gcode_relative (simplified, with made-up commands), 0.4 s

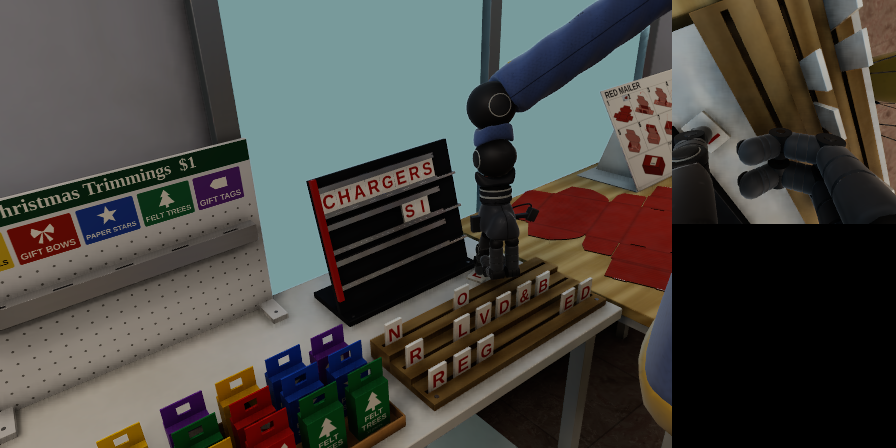R 562 -322 23, -14 10 -98, -80 58 17, 55, tips 0 -103 171, 15 -25 119, -15 -25 119. Camera 78 490 627, 69 -58 -43, -67 -74 -9

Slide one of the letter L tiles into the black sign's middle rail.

G91 G1 X0.0 Y-3.5 Z0.4 A0.0 B0.0 C0.0 S51.8
M100 (thumb) 0.0 1.2 0.2
